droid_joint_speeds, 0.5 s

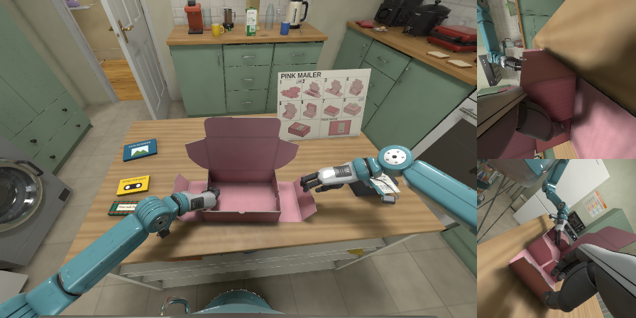R joints 35 58 -41 94 111 -60 -84, 446 -244 882, 17 25 -95, 0 97 26, 31, tips 15 24 124, 21 70 125, 4 71 126. L joints 12 33 -37 112 32 -35 -66, 465 107 828, 77 0 -64, 0 100 0, 0, tips 16 -40 125, 22 -51 126, 5 -53 125. Torso joints 326. Base. Head 0 49. Camera 139 0 1379, 66 0 -75, 0 -100 0

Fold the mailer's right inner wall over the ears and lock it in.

[-0.04, -0.08, -0.03, -0.07, -0.05, 0.05, -0.06, 0.83, 0.000, 0.014, -0.002, 0.000, -0.013, -0.002, 0.000, -0.010, -0.002, 0.00, 0.00, 0.00, 0.00, 0.00, 0.00, 0.00, 0.99, 0.000, 0.000, 0.000, 0.000, 0.000, 0.000, 0.000, 0.000, 0.000, 0.000, 0.000, 0.000, 0.000, 0.00, 0.00]
